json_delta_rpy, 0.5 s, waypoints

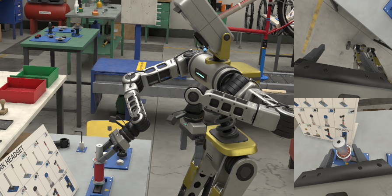R 528 28 877, 77 -1 -64, -1 -100 0, 57. L 300 380 1032, 0 0 -100, 0 -100 0, 110. Base. Camera 856 1611 1662, -29 -90 -31, -96 29 5

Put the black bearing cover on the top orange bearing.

{"right": {"position": {"x": -79.6, "y": -32.7, "z": 1.8}, "rotation": {"roll": 0.1, "pitch": 0.4, "yaw": -3.5}}, "base": {"forward": 0.0, "left": -0.1, "turn_left": 0.0}}
